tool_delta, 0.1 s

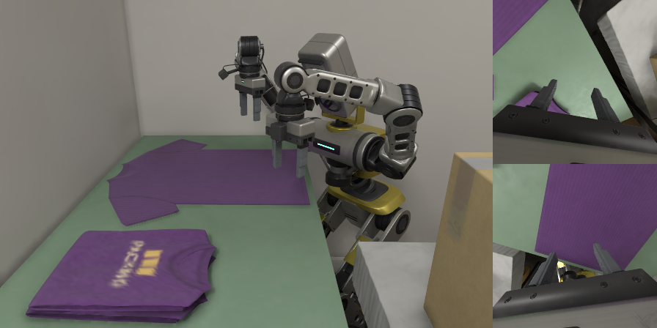R 6 323 1202, 0 100 0, -51 0 86, 69. L 93 353 833, 1 100 1, 64 0 -77, 66. Base. Camera 1371, -1 38 92, 100 2 0

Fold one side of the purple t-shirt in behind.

R512499504500500513476 L508494505501502497479 B500500500
